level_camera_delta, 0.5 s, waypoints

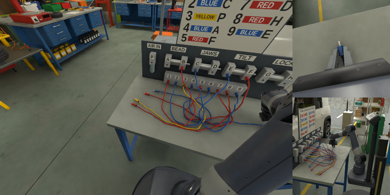R 653 510 281, 56 82 -12, -20 -1 -98, 16. Base. Camera 531, 0 73 69, 100 0 0

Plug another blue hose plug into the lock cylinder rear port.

R486356515500437501484 B500500500
